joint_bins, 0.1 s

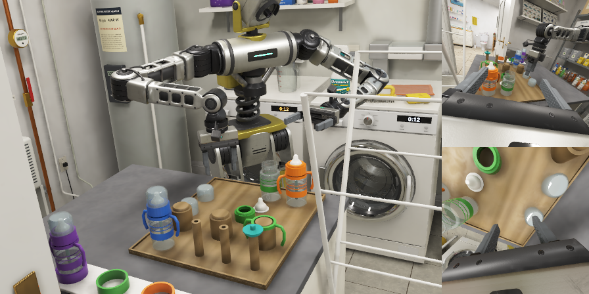R joints 82 73 -92 120 -97 82 61, 364 -301 111, 1 0 -100, -22 -98 -1, 69. L joints 40 50 -72 123 1 4 -129, 376 -17 195, 33 -94 -1, -94 -33 0, 110. Torso joints 473. Base. Camera 1519 -789 655, -86 37 -36, 42 91 -8

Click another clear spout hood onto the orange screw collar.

123 138 126 131 123 122 99 161 128 128 128 128 128 128 128 255 128 128 128 128
